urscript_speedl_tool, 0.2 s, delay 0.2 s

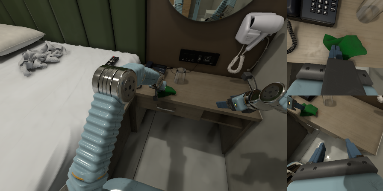R 372 434 425, -8 74 66, 93 -18 31, 66. L 102 568 669, 21 81 54, 93 0 -37, 2. Camera 592, 0 68 73, 100 0 0

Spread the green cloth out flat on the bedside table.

speedl(in_tool([-0.001, 0.001, 0.000, 0.00, 0.00, 0.00]), a=5) # right
rq_move(76) # right
speedl(in_tool([0.018, 0.155, 0.019, -0.05, 0.03, 0.12]), a=5) # left
rq_move(255) # left
